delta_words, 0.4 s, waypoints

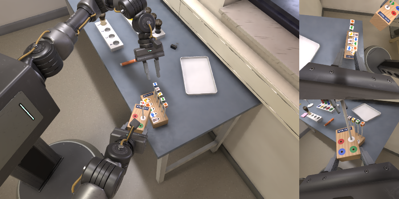R -50 729 355, 20 61 76, 96 1 -27, 60. L 12 723 592, 18 81 -56, -95 0 -30, 32. Camera 892, 0 84 55, 100 0 0

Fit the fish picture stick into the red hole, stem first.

R right 0 tipaway 0 close 10 L right 7 down 32 near 21 cw 1
